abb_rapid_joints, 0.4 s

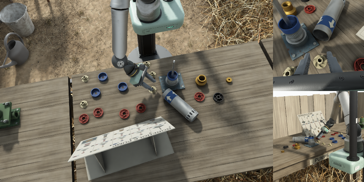R joints 32 36 6 113 61 49 43, 538 -77 55, 34 62 -71, 88 -48 0, 41. Torso joints 465. Base. Camera 1102 -170 1124, -45 1 -89, 17 98 -8
MoveAbsJ [31.8,36.0,5.8,112.6,60.7,49.5,42.9], vmax, fine, tool0;
g_MoveTo 40.5;
Set_torso [464.8];
Set_base [0.0,0.0,0.0];

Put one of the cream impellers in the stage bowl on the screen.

MoveAbsJ [32.9,37.4,7.7,116.3,69.8,42.8,38.9], vmax, fine, tool0;
Set_base [0.0,0.1,0.0];
